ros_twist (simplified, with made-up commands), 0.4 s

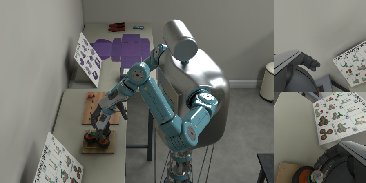R 409 -154 79, 1 -1 -100, 79 61 0, 27, tips 14 25 124, 24 67 125, 6 67 125. L 464 328 593, 0 0 -100, -100 0 0, 96, tips 15 12 123, 21 -106 124, 4 -106 125. Base. Camera 668 1327 1437, -24 -78 -58, -96 29 0

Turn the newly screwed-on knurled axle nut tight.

right_twist: {linear: {x: 0.002, y: -0.003, z: 0.001}, angular: {x: -0.02, y: 0.01, z: 1.87}}
right_gripper: {position: 0.028}
right_thumb: {thumb_x: 0.003, thumb_y: 0.000, thumb_z: 0.003}
right_index: {index_x: 0.000, index_y: 0.000, index_z: 0.000}
right_middle: {middle_x: 0.000, middle_y: -0.001, middle_z: 0.003}
left_twist: {linear: {x: 0.000, y: 0.000, z: 0.000}, angular: {x: 0.00, y: 0.00, z: 0.00}}
left_gripper: {position: 0.096}
left_thumb: {thumb_x: 0.000, thumb_y: 0.000, thumb_z: 0.000}
left_index: {index_x: 0.000, index_y: 0.000, index_z: 0.000}
left_middle: {middle_x: 0.000, middle_y: 0.000, middle_z: 0.000}
cmd_vel: {linear: {x: 0.000, y: 0.000}, angular: {z: 0.000}}
